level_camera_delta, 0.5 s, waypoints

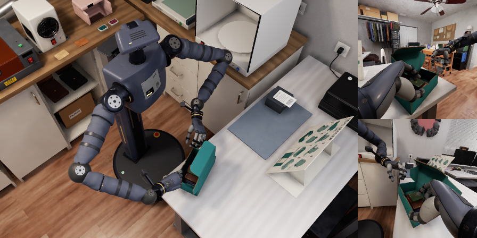R -42 1492 700, 12 78 61, 90 -34 26, 32, tips 15 14 124, 15 79 125, 7 44 74, -10 40 66, -21 39 60. L 35 1495 874, -42 63 -66, -48 46 75, 30, tips 15 -24 124, 21 -69 125, 4 -69 125, -12 -70 122, -28 -72 109. Base. Camera 2418, -1 82 57, 100 1 0

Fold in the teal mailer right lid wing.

R491483395502487502501t500500500i500500500m500500499r500500500l500500499 L482511460502461503501t500500500i500500500m500500500r500500500l500500500
